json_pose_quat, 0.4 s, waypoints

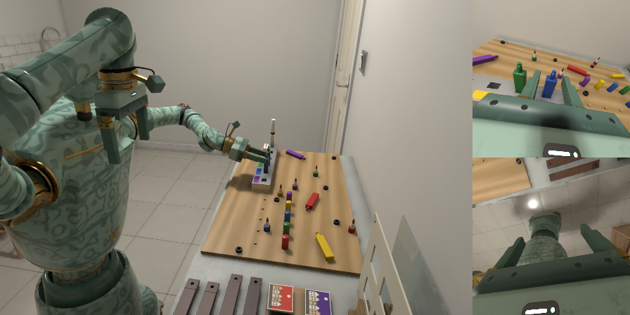R 378 -164 341, 0 0 -100, 0 -100 0, 110. L 601 322 106, 97 1 -25, 1 -100 0, 42. Base. Camera 710 -686 590, -19 88 -43, 98 20 -1
{"right": {"position": [0.378, -0.164, 0.341], "rotation": [0.000, 1.000, 0.000, -0.001], "gripper": 0.110}, "left": {"position": [0.601, 0.322, 0.106], "rotation": [0.001, -0.792, -0.003, -0.611], "gripper": 0.042}, "base": [0.000, 0.000, 0.000]}

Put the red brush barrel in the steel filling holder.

{"right": {"position": [0.377, -0.164, 0.341]}, "left": {"position": [0.603, 0.334, 0.172], "rotation": [0.038, -0.819, -0.063, -0.569]}}
